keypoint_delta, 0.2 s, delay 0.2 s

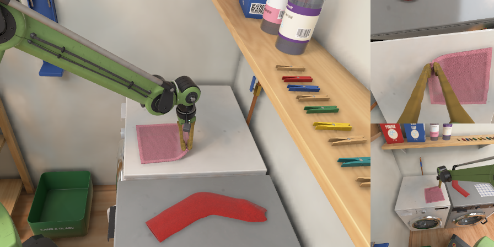R 81 784 804, 10 99 2, -96 11 -24, 4. Camera 1690, 6 64 77, 100 -10 0

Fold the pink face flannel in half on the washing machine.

R430458483536488509547494511
